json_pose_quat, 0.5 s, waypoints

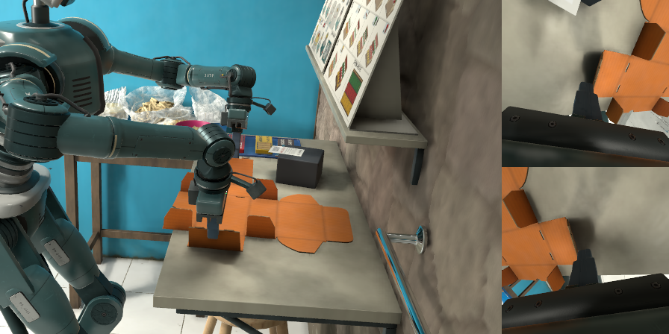R 436 -310 66, 3 30 -95, -10 -95 -30, 0. L 480 139 68, -3 -31 -95, -9 -94 31, 0. Base. Camera 443 -1379 603, 5 94 -35, 100 -3 7
{"right": {"position": [0.436, -0.310, 0.066], "rotation": [0.151, -0.987, 0.051, -0.010], "gripper": 0.000}, "left": {"position": [0.480, 0.139, 0.068], "rotation": [0.159, 0.986, -0.048, -0.006], "gripper": 0.000}, "base": [0.000, 0.000, 0.000]}

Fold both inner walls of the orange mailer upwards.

{"right": {"position": [0.439, -0.282, 0.028], "rotation": [0.202, -0.978, 0.051, -0.012]}, "left": {"position": [0.477, 0.112, 0.030], "rotation": [0.208, 0.977, -0.047, -0.010]}}
